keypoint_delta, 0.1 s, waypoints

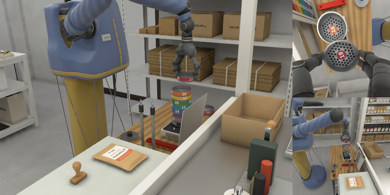R 203 481 1583, 0 100 0, -66 0 75, 94, tips 0 -59 177, 15 57 178, -15 58 178. Base. Camera 1556, -1 36 93, 100 4 0

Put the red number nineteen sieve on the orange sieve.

R504494456488500508509500487t500534495i500473497m500472497 B499500500
